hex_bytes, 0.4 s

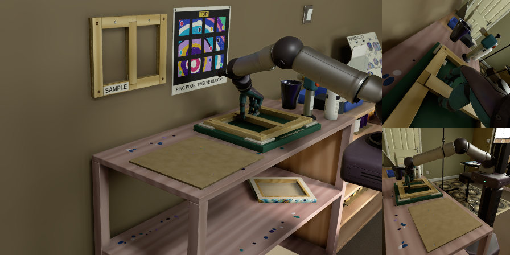R 247 532 1837, 0 100 0, 68 0 73, 37, tips 15 20 124, 24 72 125, 6 72 125, -10 43 56, -22 42 51. Base. Camera 584, 1 31 95, 100 -3 0

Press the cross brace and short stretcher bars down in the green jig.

72A8016EB8017F855B0F27FE6A17F37FF9787F480097F8028057DF8688057E5860800800800
